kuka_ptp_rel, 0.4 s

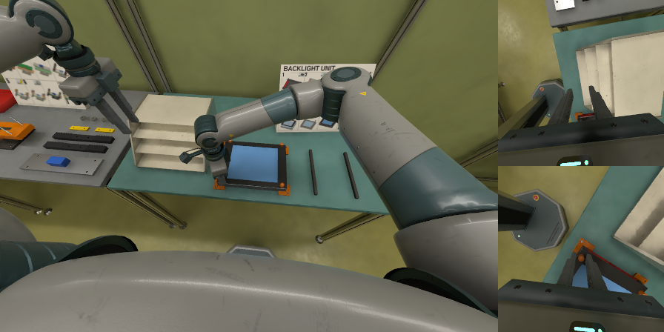R joints 85 -4 -105 103 -98 76 -6, 423 148 55, 0 0 -100, 91 41 0, 24. L joints 96 73 -82 120 98 -101 -42, 475 420 268, 0 0 -100, 100 0 0, 40. Torso joints 775. Base. Head 6 57. Camera 125 10 636, 54 5 -84, 10 -100 0

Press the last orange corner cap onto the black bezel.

R: PTP_REL {A1 4.99, A2 4.63, A3 4.56, A4 -0.71, A5 6.12, A6 2.94, A7 -6.60}
R: GRIP(42.8)
L: PTP_REL {A1 0.02, A2 -0.07, A3 0.00, A4 0.00, A5 0.01, A6 -0.03, A7 0.08}
